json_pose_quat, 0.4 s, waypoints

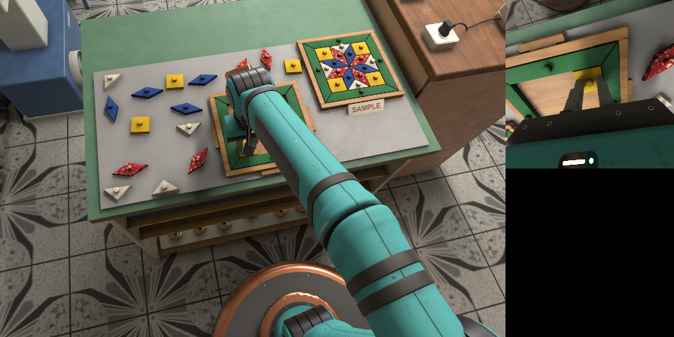R 552 76 39, -1 0 -100, -1 100 0, 24. Base. Camera 147 191 815, 39 -14 -91, -22 -97 5
{"arm": {"position": [0.552, 0.076, 0.039], "rotation": [0.003, 0.004, -1.000, 0.000], "gripper": 0.024}, "base": [0.000, 0.000, 0.000]}

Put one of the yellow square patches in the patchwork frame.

{"arm": {"position": [0.563, 0.082, 0.068], "rotation": [-0.001, 0.004, -1.000, 0.000], "gripper": 0.031}}
